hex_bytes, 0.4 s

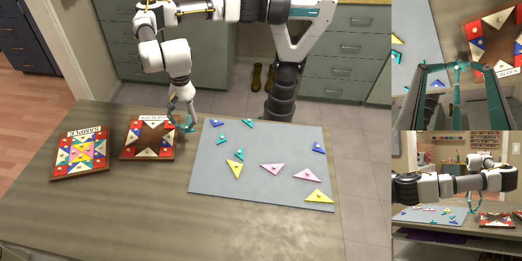R -79 692 655, 0 100 0, -63 0 77, 7, tips 0 -10 198, 8 5 198, -9 5 198. Base. Camera 758, -5 73 68, 100 7 0

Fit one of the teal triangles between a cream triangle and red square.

A6EBBE8108117F4953FFF800800800800800800800800800800800800
